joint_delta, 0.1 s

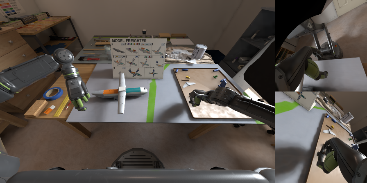R joints 51 80 -67 122 44 -60 63, 433 -352 36, -1 0 -100, 99 -16 -1, 3, tips 18 33 107, 19 58 108, 6 44 68, -10 40 60, -21 40 54. L joints 85 59 -82 97 122 -109 -109, 363 285 135, -1 1 -100, 90 43 0, 55, tips 15 -11 124, 23 -82 125, 6 -82 125, -10 -41 66, -22 -39 60. Torso joints 277. Base. Head 0 49. Camera 99 -1 535, 65 0 -76, 0 -100 0

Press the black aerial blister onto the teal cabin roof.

R525510522515543469478498t500506497i501493497m500500497r500501497l500500498 L500500500500500500500501t500501500i500500500m500499500r500500500l501500499 B500500500
